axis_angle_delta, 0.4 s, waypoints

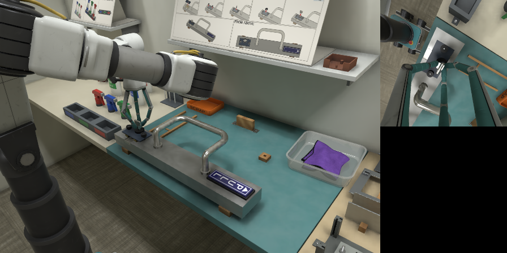R 429 54 107, -6 0 -100, 100 -5 -6, 11, tips 0 -22 201, 7 4 200, -5 4 199. Base. Camera -146 -763 672, 61 59 -52, 66 -75 -8

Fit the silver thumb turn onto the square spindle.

position: 0.1 0.0 -0.4; rotation: -0.97 -0.13 0.19 0.3; gripper: 0.0; thumb: 0.0 1.5 -0.4; index: -0.8 -1.1 -0.5; middle: 0.7 -0.8 -0.3
base: -0.1 0.0 0.0
